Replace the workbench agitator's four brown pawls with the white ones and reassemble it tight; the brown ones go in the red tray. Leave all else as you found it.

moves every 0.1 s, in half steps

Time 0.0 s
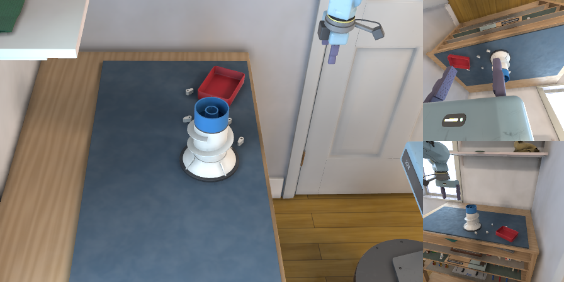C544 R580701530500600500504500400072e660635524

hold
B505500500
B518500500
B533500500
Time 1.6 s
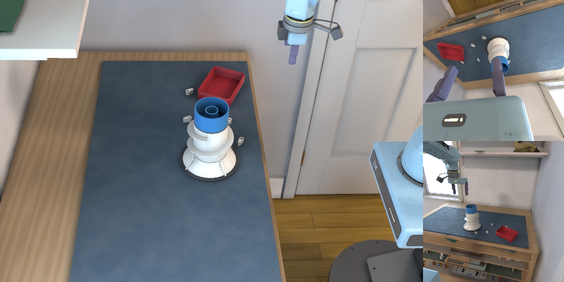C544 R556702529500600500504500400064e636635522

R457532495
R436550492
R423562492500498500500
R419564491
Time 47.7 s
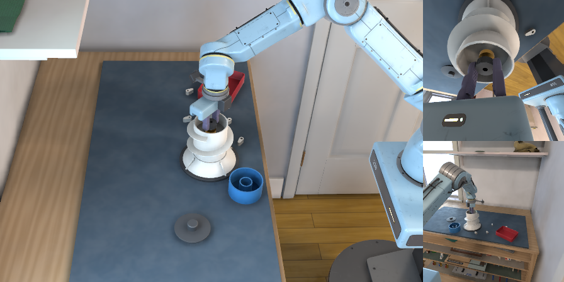C544 R511755532500600501560500580027e584672548

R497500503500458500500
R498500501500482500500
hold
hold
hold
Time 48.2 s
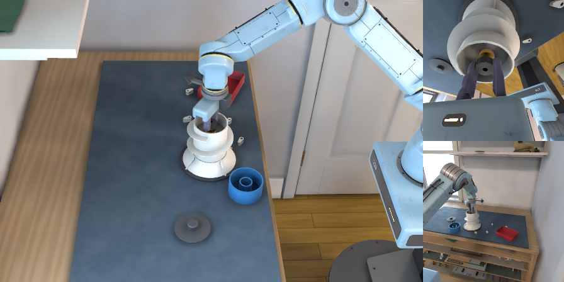C544 R511755532500600501549500587027e584673549

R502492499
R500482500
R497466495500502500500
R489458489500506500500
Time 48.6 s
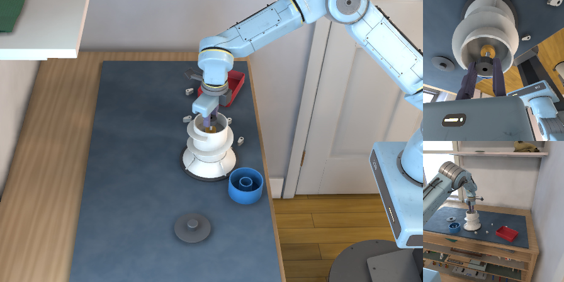C544 R510750531499600501550500587028e585671549

R471468469500512500500
R453486448500518500500
R438498432500524500500
R432502425500528500500
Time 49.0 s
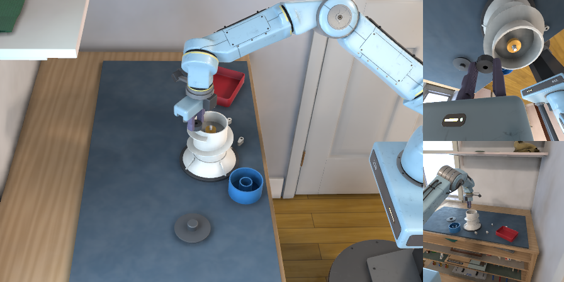C544 R500747520500600500563500578027e578676540

R433522427500528500500
R439544434501526502500
R456570454501518502500
R476590473501510502500
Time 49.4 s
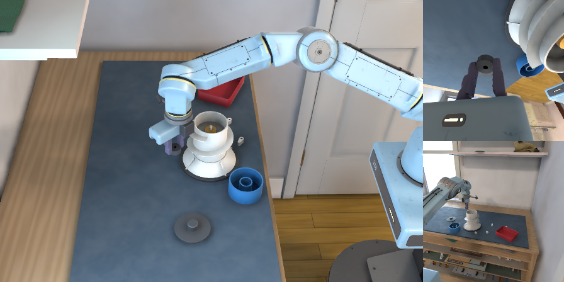C544 R488758508500600501574500567027e567691526

R490604492e477556506
R497606497
R500594500
R500578500
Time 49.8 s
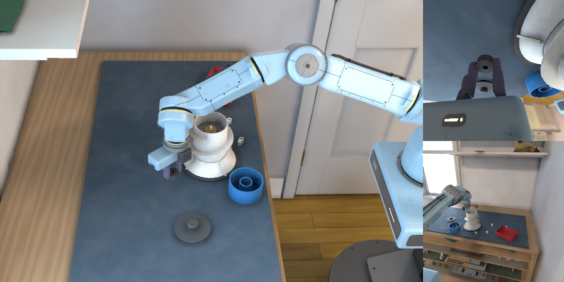C544 R487779507499600501575500566027e563702527

R501558502
R501538502
R500520500
R500512500
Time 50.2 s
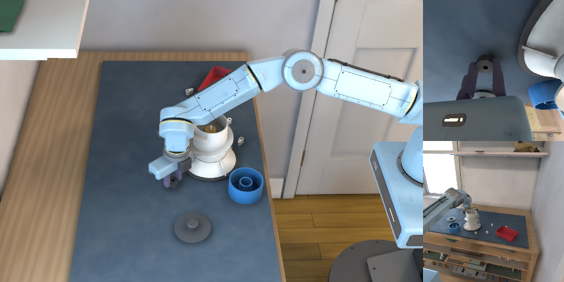C544 R487786507499600500575501566027e561707528

hold
hold
R500508500
hold
R500504500
R500502500499500498511
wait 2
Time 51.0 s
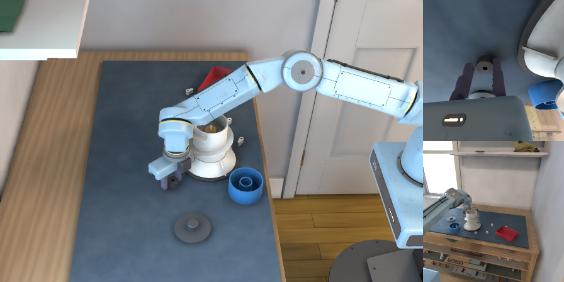C544 R487786507499600500575500566038e561707527

hold
hold
hold
R505498503
R507496504
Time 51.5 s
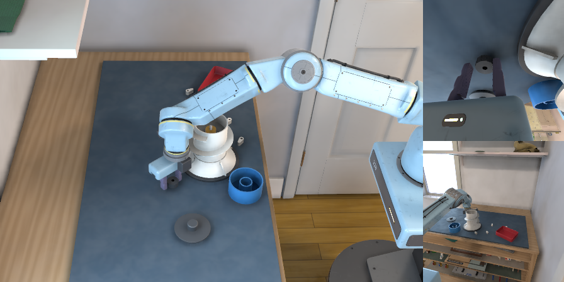C544 R488786507499600500575500566038e562706528

R505490505
R501480502
R500452500
R499424498500500500496
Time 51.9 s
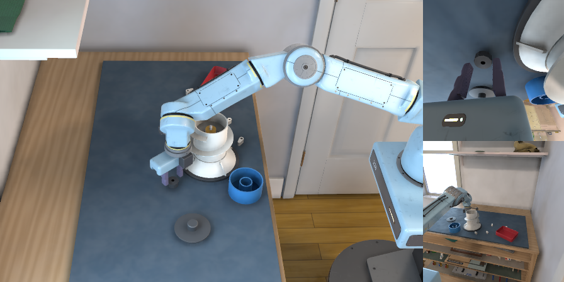C544 R488780508500600500575500566038e563703528

R500404500
R501396502
R503394505500502500500
R513406511500504500500
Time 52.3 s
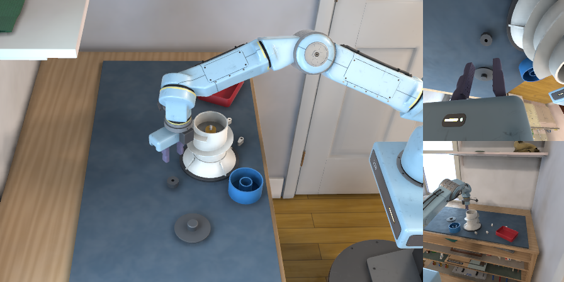C544 R489759508499600500575501566034e567692527

R531430529500512500500
R551458550500520500500e545432550
R568480567500524500500e555430564
R575494571499526498500e558436563
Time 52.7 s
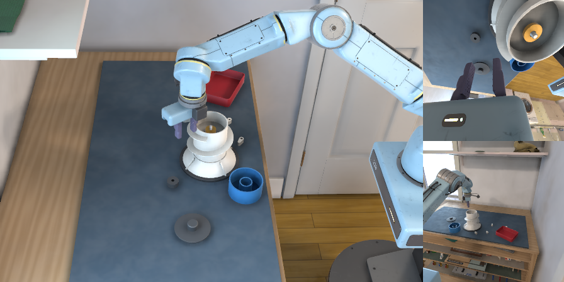C544 R499748518499600500583501556034e576678536

R574500567499526498500
R564502559500524500500
R544508540500516500500
R522512521500508500500
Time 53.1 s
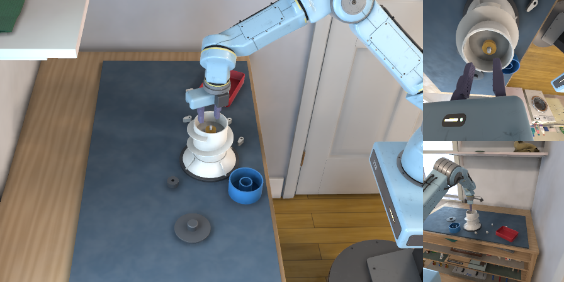C544 R513749530499600500591501541034e587668545

R506510507
hold
R500500500
hold
hold
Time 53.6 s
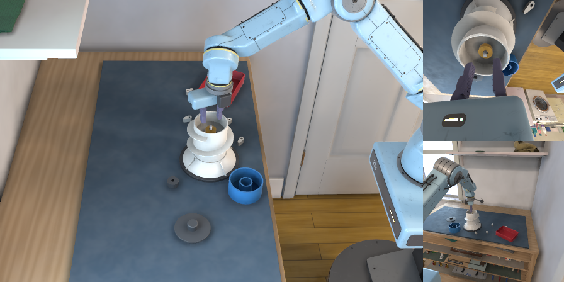C544 R513750531499600500592501540034e587667546

R500510500
R500520500
R500530500
R500536500
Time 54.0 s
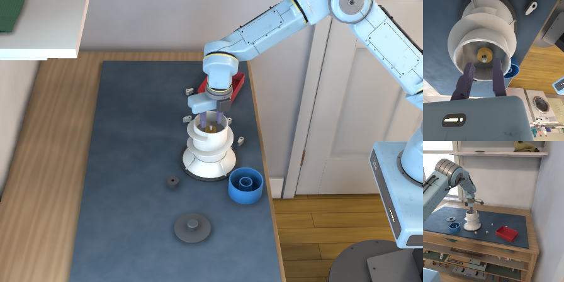C544 R513755531499600500592501540034e586669546

R500534500
R499524498
R498516499
R495512497
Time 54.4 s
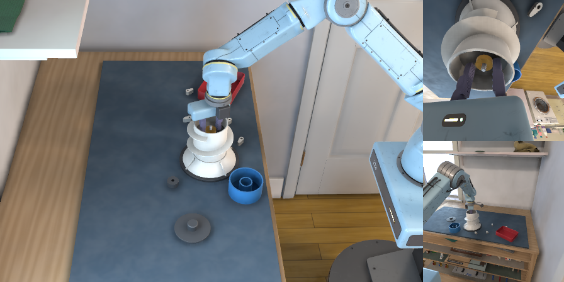C544 R513760531499600500592501540034e584671546

hold
hold
R500500500499500498465
hold
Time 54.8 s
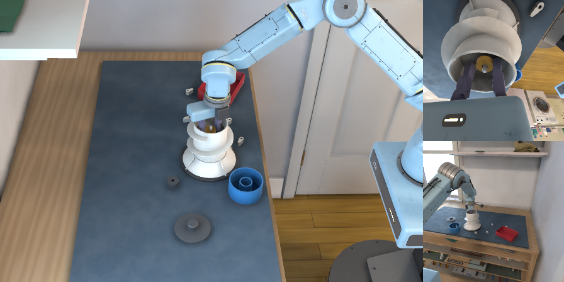C544 R513760530500600500592500540034e583672546

hold
hold
hold
hold
hold
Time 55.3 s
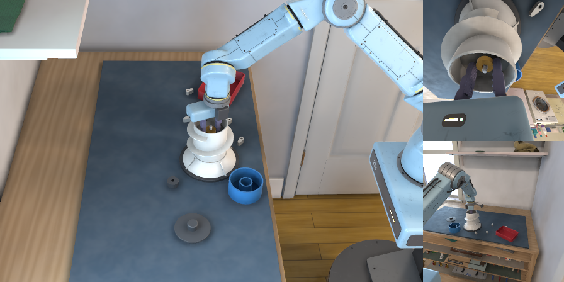C544 R513760530500600500592500540028e583672546

hold
hold
hold
hold
hold
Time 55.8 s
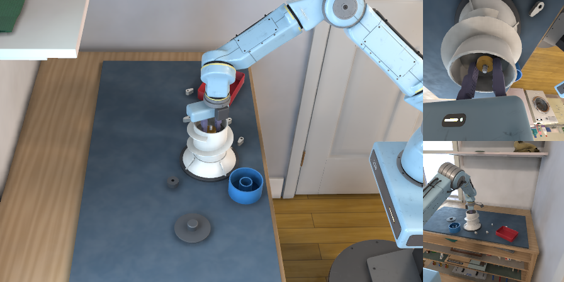C544 R513760530500600500592500540027e583672546

R500492500
R500482500
R500462500
R504448499
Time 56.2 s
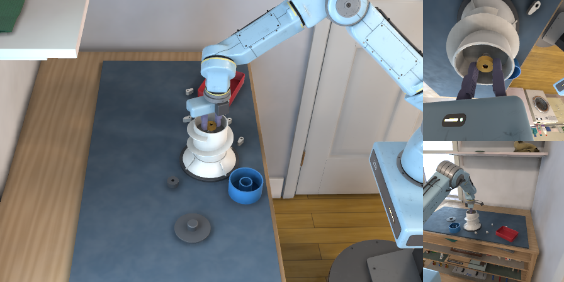C544 R513755530500600500592500540027e585671546

R518448497
R535460493
R561480488
R585494483
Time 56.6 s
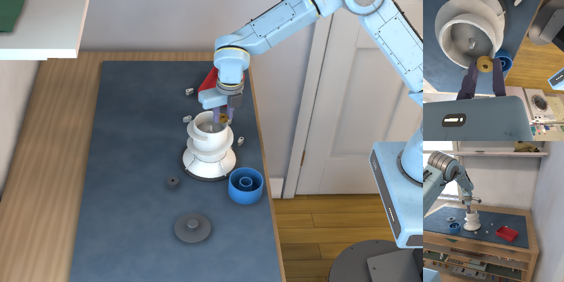C544 R523748528500600500592500540027e592662545

R599500482
R599506482
R587526483e543468499
R569550488e517488502
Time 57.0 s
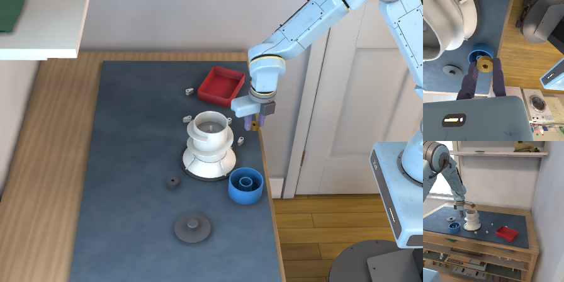C544 R542752525500600500592500540027e604652544

R544576492e485512504
R521592494e460532505
R506600498e445544502
R502600499e440550500
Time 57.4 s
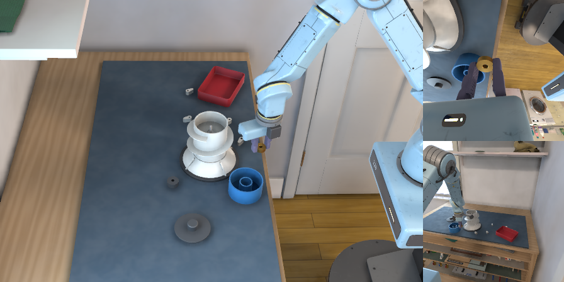C544 R547772524500600500592500540027e597658545

R500590500e446546498
R498572501e455540496
R500552500e469530494
R500532500e482518495
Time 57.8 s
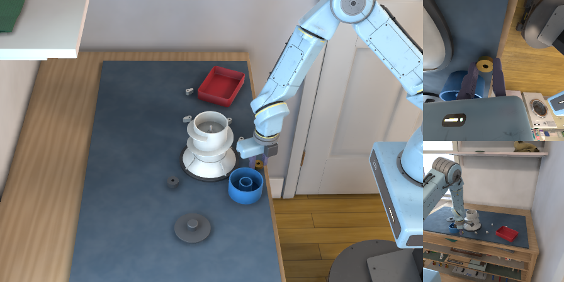C544 R547786524500600500592500540027e587667544

R500518500e489510497
R500510500e493506498
R500506500e498502499
hold
hold
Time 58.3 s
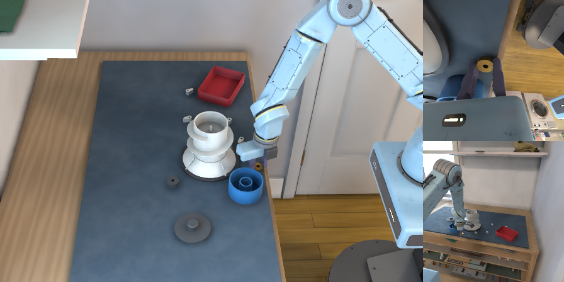C544 R546788524500600500592500540027e586669543

R500502500500500500510
R500502500500500500507
hold
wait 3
R502498501
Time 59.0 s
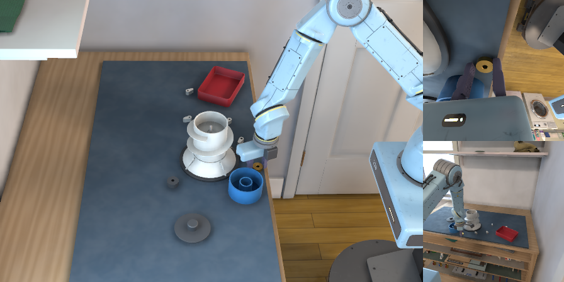C544 R546788524500600500592500540034e585669543

R505496503
R504490501
R502482499
R500458500
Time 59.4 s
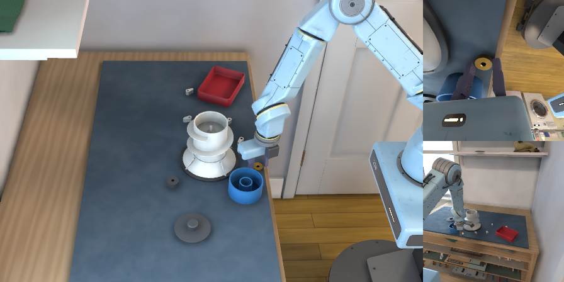C544 R547786524500600500592500540034e587667544

R501432502500502500479
R500412500
R500402500
R498398501
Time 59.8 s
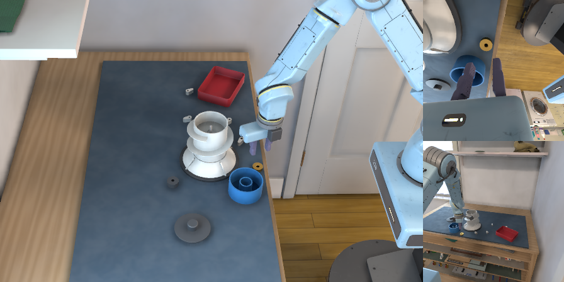C544 R547769524499600500592501539034e598657545

R494402502
R478418504500506500500
R458438511502512499500
R432464518499520498500
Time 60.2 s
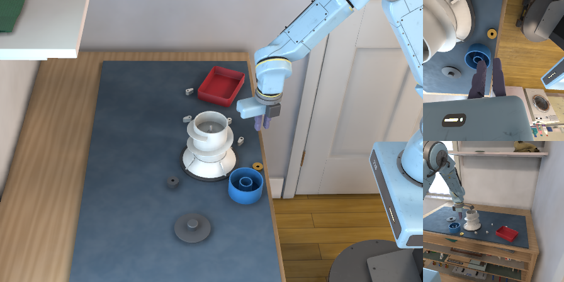C544 R543750525499600501594501535013e606651543

R415486523499526498500
R413498523500526500500
R425500520500522500500
R448502516500514500500
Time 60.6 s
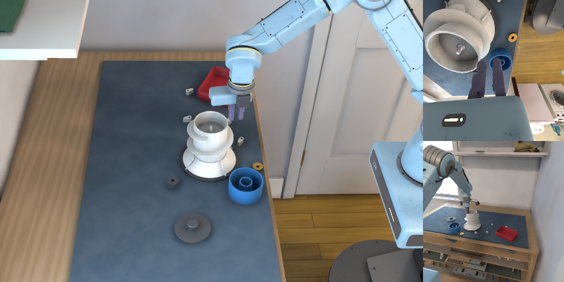C544 R525748530500600500598500518013e596659544

R473506507501506502500
R492504502502502501500
R498500501
hold
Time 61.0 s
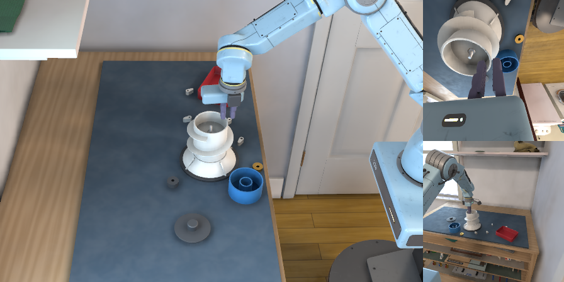C544 R522749531500600501599500515013e593661544

hold
hold
R499504498
R498508499
R498514501
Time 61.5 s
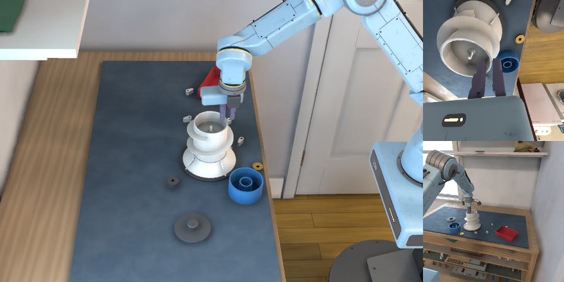C544 R521750531500600501599500515013e593661544

R500518500
R500524500
R496528501
R494524500
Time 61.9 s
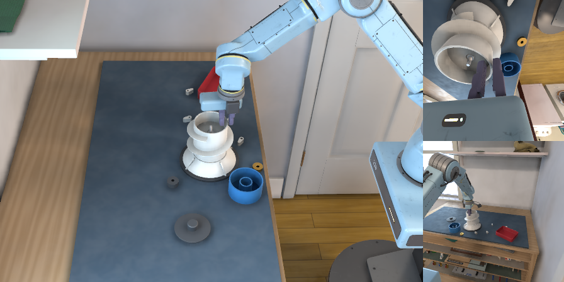C544 R521755531500600501599500515013e591664544

R494516500
R498508499
hold
hold
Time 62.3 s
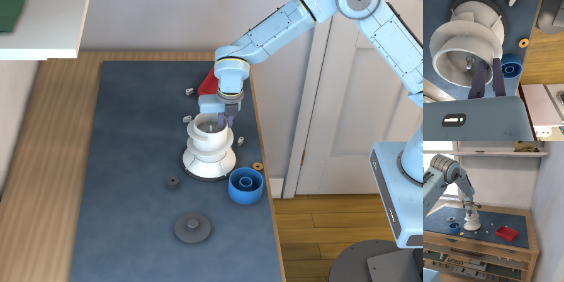C544 R521757531500600501599500515013e590665544

R498502501498500501487
hold
hold
hold
